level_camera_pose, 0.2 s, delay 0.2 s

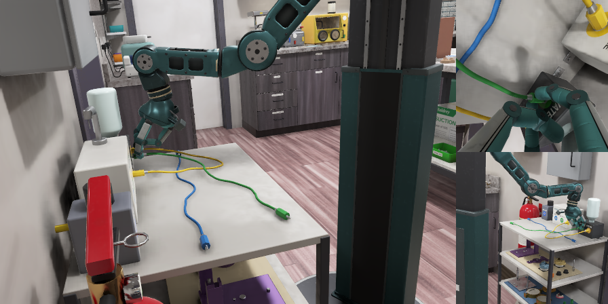R -246 303 902, -46 88 -13, -85 -48 -24, 22, tips 0 29 105, 12 7 148, -12 7 148. Base. Camera 350, -2 33 94, 100 7 0
R439576475454588487415452476022t500500500i500500500m500500500 B500500500

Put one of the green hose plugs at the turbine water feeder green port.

R437575475454588487416452476032t500499499i508504497m493504497
